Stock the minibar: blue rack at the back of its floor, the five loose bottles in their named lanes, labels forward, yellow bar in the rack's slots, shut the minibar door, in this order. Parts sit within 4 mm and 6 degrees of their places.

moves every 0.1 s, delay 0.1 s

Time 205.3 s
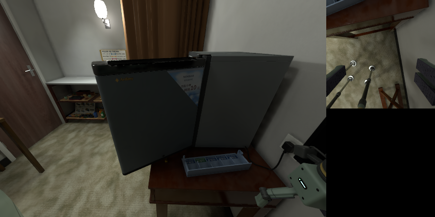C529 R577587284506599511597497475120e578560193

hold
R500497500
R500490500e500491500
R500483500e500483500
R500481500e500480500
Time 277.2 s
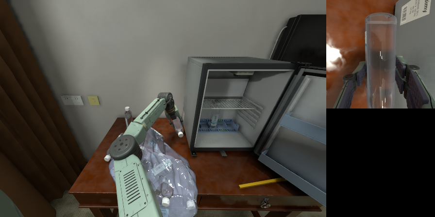C529 R528625420536591520592462507052e469588327

hold
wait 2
R497495493499496500500
R493489484498491499500
R488479469497486497500
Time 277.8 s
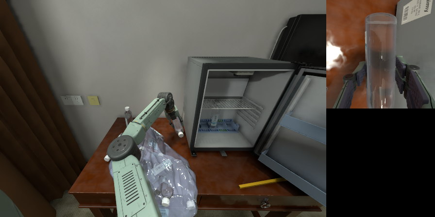C529 R526623417535591522591461514052e465587324

R486473456496481494500e457495471
R486470447495479492500e455493465
R490470443495478491500e459494463
R497470442495477489500e464495462
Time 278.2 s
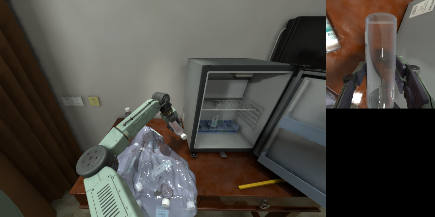C529 R521615398537589527580455539052e451587314

R505469441495476488500
R516469444495476487500
R526470449496476487500
R537474453496475486500e494484490
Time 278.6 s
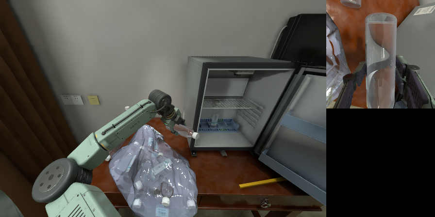C529 R526599374541584537551446567052e437582299

R546478458497475486500e502476500
R551483465499477486500e510474510
R556488470500478485500e519473519
R558491476502479484500
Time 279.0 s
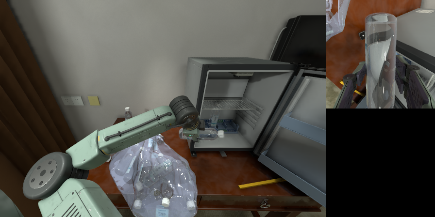C529 R546593356541576550511441580052e438575298

R558496481503479485500
R559500485503480484500
R559504488504482482500
R557509492507483480500e561493540
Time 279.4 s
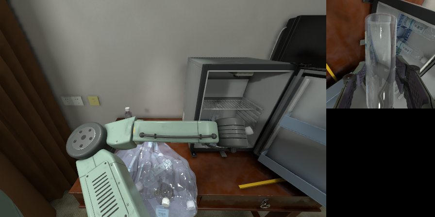C529 R571592349539564566473440575052e455562313

R556513495509484477500e568501538
R549517499510487475500e561515532
R539521504510491475500e549529525
R527523511510496474500e525541517
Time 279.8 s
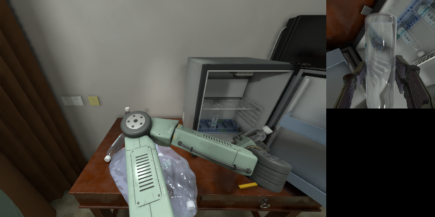C529 R594598347542540582438447558052e482563329

R517523517510501474500e501547509
R506521525507507475500e474547497
R497517533503513478500e450541486
R490510541497517483500e439525476
